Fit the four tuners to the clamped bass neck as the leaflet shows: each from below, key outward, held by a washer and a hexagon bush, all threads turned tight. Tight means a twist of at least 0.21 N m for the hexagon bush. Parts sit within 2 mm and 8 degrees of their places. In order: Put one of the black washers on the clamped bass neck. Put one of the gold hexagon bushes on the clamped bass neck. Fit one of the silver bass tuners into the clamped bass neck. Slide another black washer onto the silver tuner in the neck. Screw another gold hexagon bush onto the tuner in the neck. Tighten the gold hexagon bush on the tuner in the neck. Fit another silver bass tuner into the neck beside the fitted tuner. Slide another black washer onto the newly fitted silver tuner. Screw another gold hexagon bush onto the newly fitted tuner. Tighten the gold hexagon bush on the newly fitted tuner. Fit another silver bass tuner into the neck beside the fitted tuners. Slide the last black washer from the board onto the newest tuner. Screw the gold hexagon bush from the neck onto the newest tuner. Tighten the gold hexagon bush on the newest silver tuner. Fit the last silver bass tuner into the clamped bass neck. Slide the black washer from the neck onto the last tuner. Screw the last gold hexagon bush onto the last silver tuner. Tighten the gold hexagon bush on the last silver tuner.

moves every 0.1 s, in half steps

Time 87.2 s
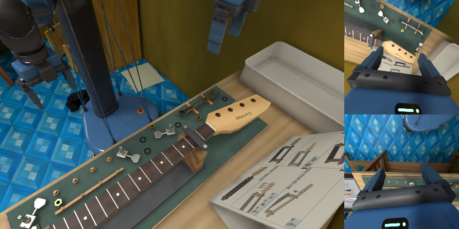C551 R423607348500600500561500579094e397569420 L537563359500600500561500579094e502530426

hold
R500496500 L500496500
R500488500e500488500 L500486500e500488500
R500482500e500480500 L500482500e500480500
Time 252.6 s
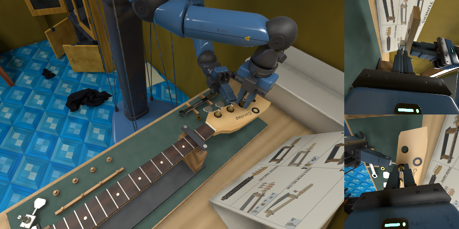C551 R564611353500600500574500432016e490552384 L559618361528501404500400500004e524567476

R499498502498608499500
R499498502500610500500
R499498502500602500510
R499498502500564500500
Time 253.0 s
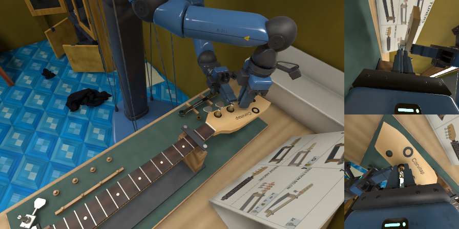C551 R563611353500600500501500400016e490552384 L559618361528501404500400500004e524567476

hold
R500498500
R500500500500492500500
R500498500500454500500
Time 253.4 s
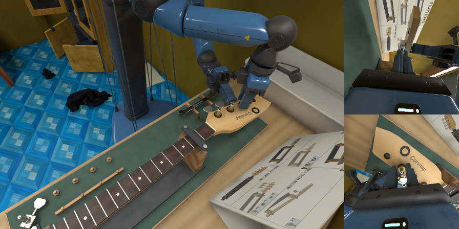C551 R564611353500600500485500401026e490552384 L559618361528501404500400499004e524567476

R500496500500412500500
R500496500500394500500
R499498502500390500500
R499500502500390500500
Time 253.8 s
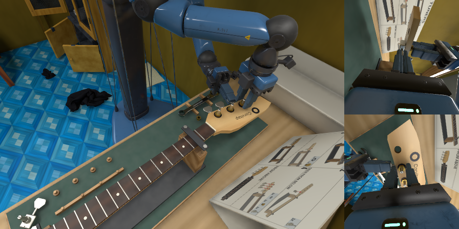C551 R564611353500600500555500417026e490552384 L559618361528501404500400499004e524567476

R500500500500390500500
R500500500500390500500
R500498500500390500500
R499500502500390500500
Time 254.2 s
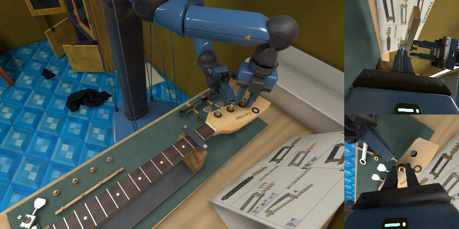C551 R564611353500600500599500485026e490552384 L559618361528501404500400499004e524567476

R500500500500390500500
R500500500500390500500
R500498500500390500500
R499498502500390500500
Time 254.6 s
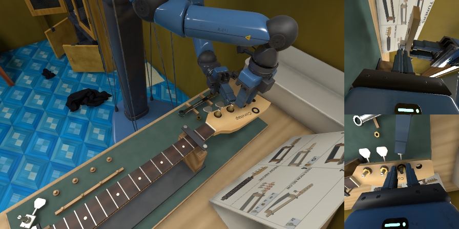C551 R564611353500600500584500555026e490552384 L559618361528501404500400499004e524567476

R499498502500390500500
R500500500500388500500
R500500500500388500500
R500498500500390500500
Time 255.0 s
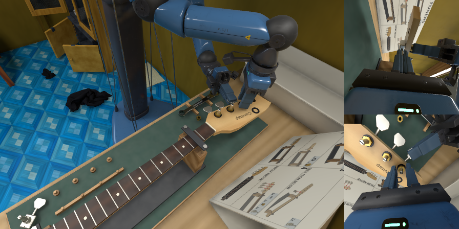C551 R564611353500600500514500599026e490552384 L559618361528501404500400499004e524567476

R500498500500390500500
R500500500500390500500
R499500502500398500474
R499498502500436500500
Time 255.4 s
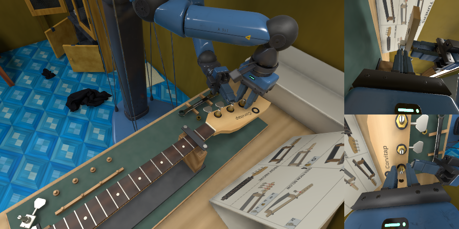C551 R564611353500600500430500572026e490552384 L559618361528501404500400499004e524567476

hold
hold
hold
R497500501
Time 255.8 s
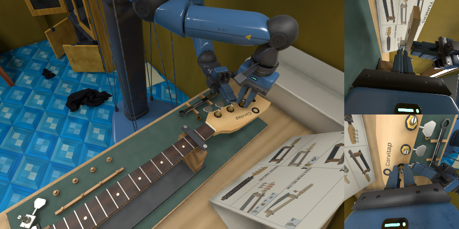C551 R564611353500600500424500564016e490552384 L559618361528501404500400500004e524567476

R497500501500508500500
R499500502500546500500
R499500502500588500500
R499500502500606500500
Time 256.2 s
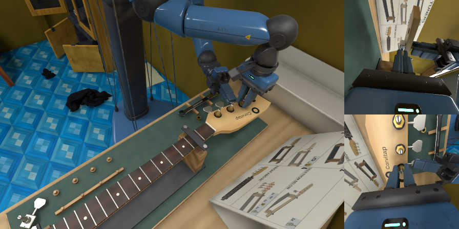C551 R564611353500600500450500587016e490552384 L559618361528500404500400500004e524567476

R499500502500610500500
R499500502500610500500
R499500502500610500500
R499500502500610500500
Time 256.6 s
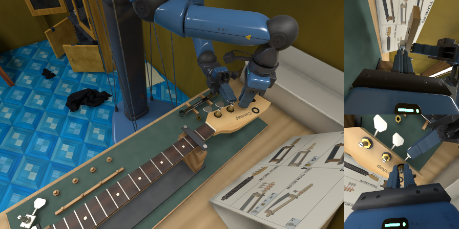C551 R564611353500600500521500598016e490552384 L559618361528500404500400500004e524567476

R499500502501610498500
R499500502501610498500
R499500502500610500500
R499500502500610500500
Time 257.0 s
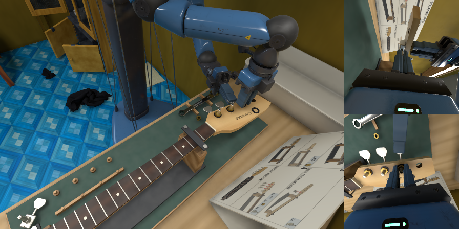C551 R564611353500600500591500541016e490552384 L559618361528500404500400500004e524567476

R499500502500610500500
R499500502500610500500
R499500502500610500500
R499500502498612499500
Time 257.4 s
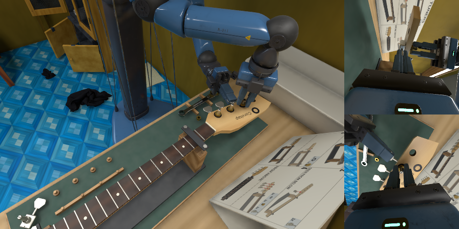C551 R564611353500600501592501460016e490552384 L559618361528500404500400500004e524567476

R501500503498610499500
R501500503500610500500
R499500502500610500500
R499500502498610499500
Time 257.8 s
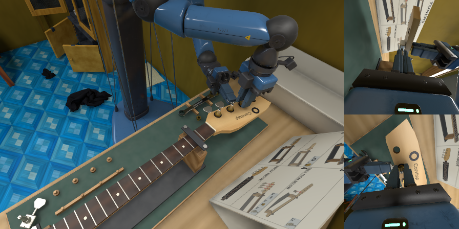C551 R564611353500600500531500405016e490552384 L559618361528500404500400500004e524567476

R499500502498604499500
R500500500500564500500
R500500500500522500500
hold
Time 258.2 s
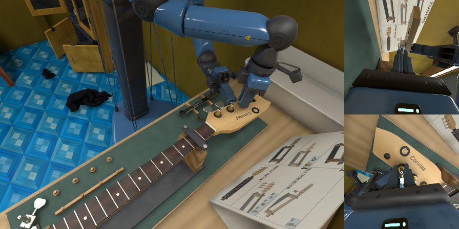C551 R564611353500600500482500402016e490552384 L559618361528501404500400499004e524567476

hold
R500500500498500499510
hold
hold
hold
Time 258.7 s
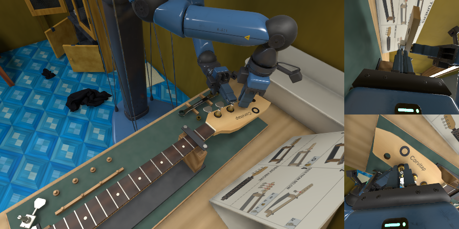C551 R564611353500600500482500402018e490552384 L559618361528500404500400500004e524567476

hold
hold
R499500502500492500500
R499500502500454500500
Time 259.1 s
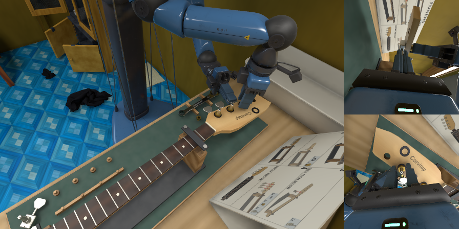C551 R564611353500600500483500401026e490552384 L559618361528501404500400499004e524567476

R500498500500412500500
R500498500500394500500
R500498500500390500500
R499500502500390500500
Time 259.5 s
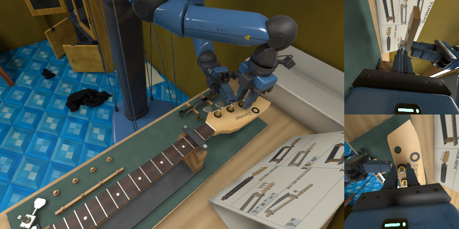C551 R564611353500600500555500416026e490552384 L559618361528501404500400499004e524567476

R500500500500390500500
R500500500500390500500
R500498500500390500500
R499498502500388500500
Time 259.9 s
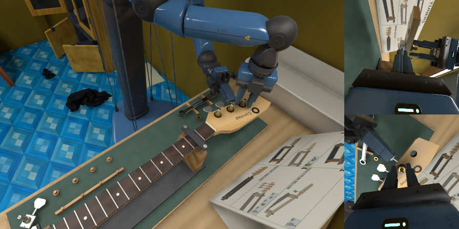C551 R564611353500600500599500485026e490552384 L559618361528501404500400499004e524567476

R500498500500388500500
R500500500500390500500
R500500500500390500500
R499498502500390500500
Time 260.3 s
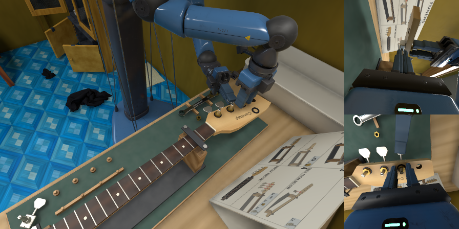C551 R564611353500600500583500555026e490552384 L559618361528501404500400499004e524567476

R499498502500390500500
R500500500500390500500
R500500500500390500500
R498498499500390500500
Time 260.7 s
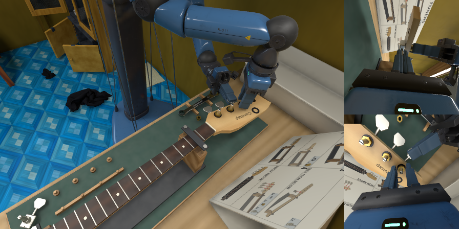C551 R564611353500600500515500599026e490552384 L559618361528501404500400499004e524567476

R497498501500390500500
R500500500500390500500
R500500500498396499474
R500498500498436499500
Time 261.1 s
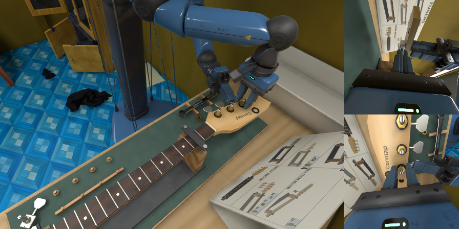C551 R564611353500600500430500571026e490552384 L559618361528501404500400499004e524567476

R499500502500478500500
hold
hold
hold
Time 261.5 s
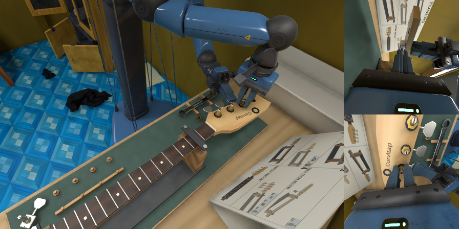C551 R564611353500600500423500564016e490552384 L559618361528501404500400499004e524567476

R499498502500508500500
R499498502500548500500
R499500502500588500500
R499500502500606500500
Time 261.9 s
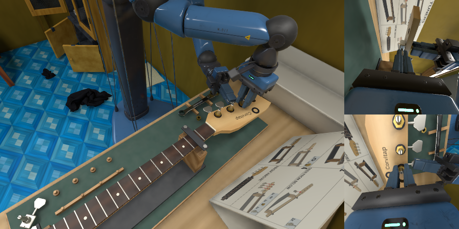C551 R564611353500600500450500586016e490552384 L559618361528500404500400500004e524567476

R499500502500610500500
R499500502501610498500
R499500502501610498500
R499500502500610500500
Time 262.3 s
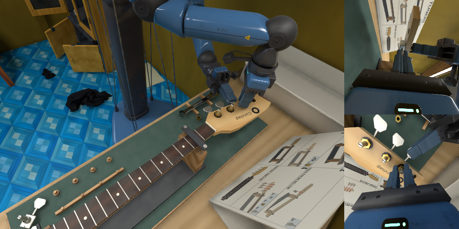C551 R564611353500600500520500598016e490552384 L559618361528500404500400500004e524567476

R499500502500610500500
R499500502501610498500
R499500502501610498500
R499500502500612500500
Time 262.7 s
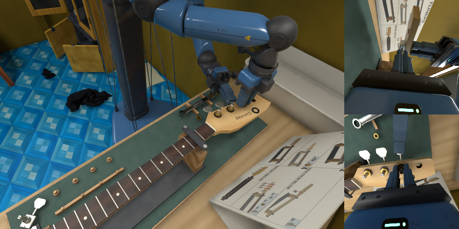C551 R564611353500600500591500541016e490552384 L559618361528500404500400500004e524567476

R499500502500610500500
R499500502500610500500
R499500502500610500500
R499500502498610499500
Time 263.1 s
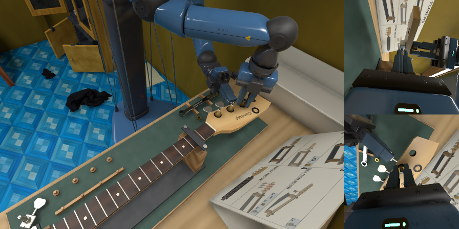C551 R564611353500600501592501460016e490552384 L559618361528500404500400500004e524567476

R499500502498610499500
R499500502500610500500
R499500502500610500500
R499500502498612499500
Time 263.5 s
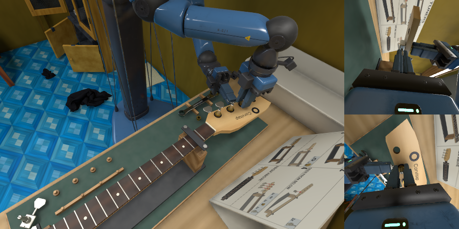C551 R564611353500600500541501409016e490552384 L559618361528500404500400500004e524567476

R499500502498602499510
R499500502500564500500
hold
hold
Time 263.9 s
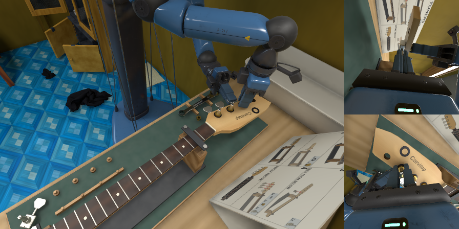C551 R564611353500600500482500402016e490552384 L559618361528500404500400500004e524567476

hold
R500498500498500499500
R500498500498492499500
R500498500500454500500
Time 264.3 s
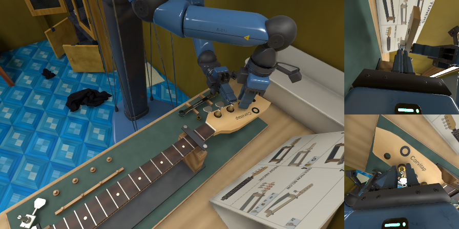C551 R564611353500600500485500401026e490552385 L559618361528501404500400499004e524567476

R500498500500412500500
R500498500500394500500
R500500500500390500500
R500500500500390500500
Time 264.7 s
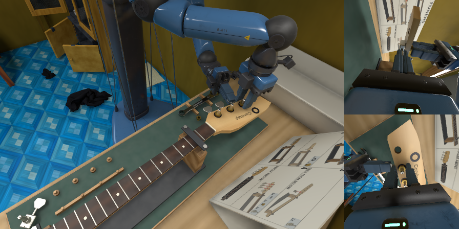C551 R564611353500600500555500416026e490552384 L559618361528501404500400499004e524567476

R500498500500390500500
R500498500500390500500
R499500502500388500500
R499500502500388500500
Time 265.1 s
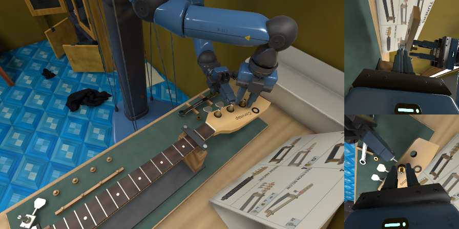C551 R564611353500600500599500486026e490552384 L559618361528501404500400499004e524567476

R500498500500390500500
R500498500500390500500
R498500499500390500500
R497500501500390500500
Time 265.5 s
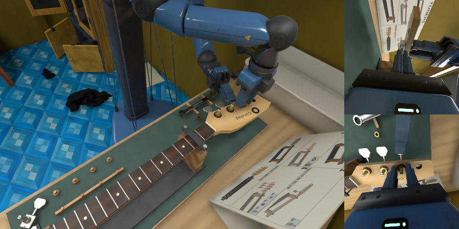C551 R564611353500600500577500564026e490552384 L559618361528501404500400499004e524567476

R499500502500390500500
R500498500500390500500
R500498500500390500500
R500500500500390500500
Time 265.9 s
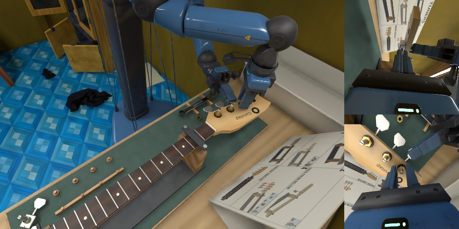C551 R564611353500600500505500600026e490552384 L559618361528501404500400499004e524567476

R500500500500390500500
R500498500498390499500
R499498502498398499474
R499500502500436500500
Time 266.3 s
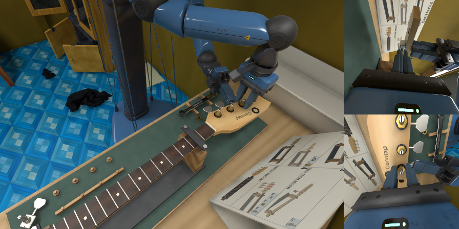C551 R564611353500600500430500572026e490552384 L559618361528501404500400499004e524567476

hold
R500500500500496500500
R499500502
hold
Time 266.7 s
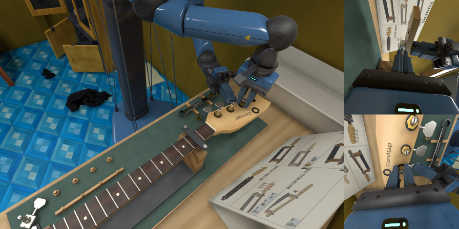C551 R564611353500600500423500564016e490552384 L559618361528501404500400499004e524567476

hold
R499500502500548500500
R499500502500594500500
R499500502502608501500
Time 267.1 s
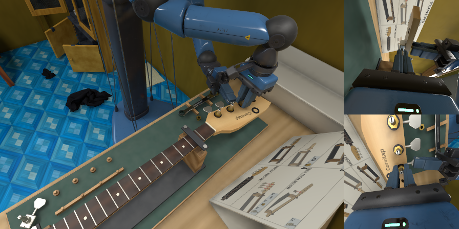C551 R564611353500600500459500591016e490552384 L559618361528500404500400500004e524567476

R499500502502610501500
R499500502500610500500
R499500502500610500500
R499500502501610498500
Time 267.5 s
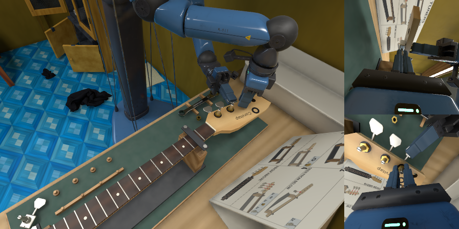C551 R564611353499600500540500592016e490552384 L559618361528500404500400500004e524567476

R499500502501610498500
R499500502500610500500
R499500502500612500500
R499500502501610498500
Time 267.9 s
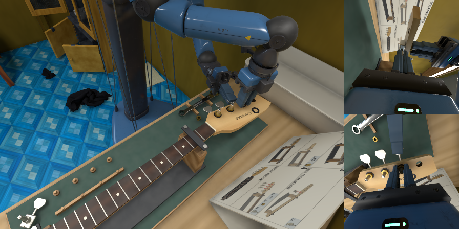C551 R564611353500600500595500531016e490552384 L559618361528500404500400500004e524567476

R499500502501610498500
R499500502500610500500
R499500502500610500500
R499500502498610499500
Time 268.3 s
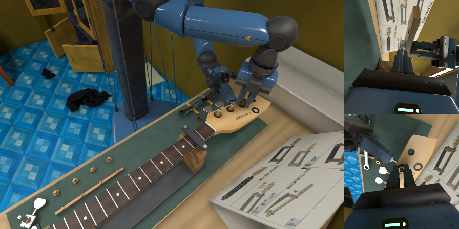C551 R564611353500600501587500451016e490552384 L559618361528500404500400500004e524567476

R499500502498610499500
R499500502500612500500
R499500502500610500500
R499500502498610499500
